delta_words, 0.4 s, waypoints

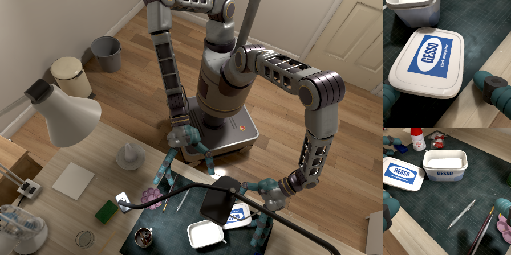R 90 1111 390, 24 51 -83, -96 0 -27, 165, tips 0 -98 232, 37 164 207, 0 96 235, -37 157 213. L 349 1244 267, -67 70 -25, -25 10 96, 90, tips 0 60 232, 37 -164 206, 0 -58 235, -37 -164 207. Camera 2017, 7 86 50, 100 -8 0

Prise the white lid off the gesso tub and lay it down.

R right 0 tipaway 0 close 1t500500500i500500500m500500500r500503498 L right 19 away 5 tipnear 1 tipleft 4 open 1t500501501i500500500m500500500r500500500
